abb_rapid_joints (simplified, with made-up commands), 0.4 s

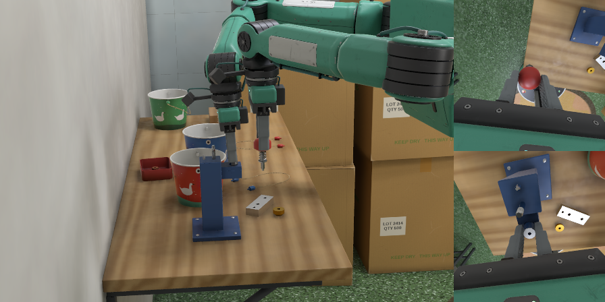R joints 95 29 -103 98 -83 76 -102, 575 -81 191, -5 8 -100, -18 -98 -7, 19. L joints 99 37 -93 105 -82 91 -123, 562 142 293, 0 0 -100, -18 -98 0, 34. Torso joints 685. Base. Camera 942 1497 734, -21 -93 -31, -97 23 -3
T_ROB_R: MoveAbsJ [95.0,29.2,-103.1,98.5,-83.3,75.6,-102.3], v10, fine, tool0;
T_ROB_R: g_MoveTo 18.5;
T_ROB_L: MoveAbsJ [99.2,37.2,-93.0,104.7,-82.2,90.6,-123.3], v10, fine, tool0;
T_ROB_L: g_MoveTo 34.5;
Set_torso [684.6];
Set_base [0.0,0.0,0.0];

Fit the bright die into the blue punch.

T_ROB_R: MoveAbsJ [95.8,27.4,-105.2,99.8,-87.1,76.4,-98.4], v30, fine, tool0;
T_ROB_R: g_MoveTo 0.5;
T_ROB_L: MoveAbsJ [99.2,37.2,-93.0,104.7,-82.2,90.6,-123.2], v10, fine, tool0;
T_ROB_L: g_MoveTo 24.5;
Set_base [0.0,-0.1,0.0];
